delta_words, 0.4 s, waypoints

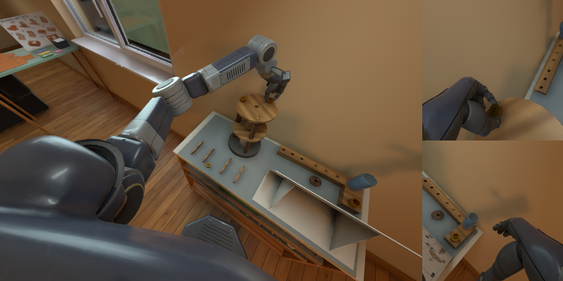R 665 423 34, 0 100 0, 39 0 92, 96, tips 15 -12 123, 21 106 124, 4 106 125, -13 107 122, -28 104 102. L 260 399 500, 0 100 0, -91 0 -41, 11, tips 13 -28 124, 18 -63 126, 6 -45 69, -10 -42 62, -22 -41 56. Base. Head 23 55. Camera 723, 0 82 57, 100 0 0

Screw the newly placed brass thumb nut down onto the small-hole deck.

R right 0 tipaway 0 L right 0 close 11t494485498i506514497m500500500r500500500l500500500 B500500500
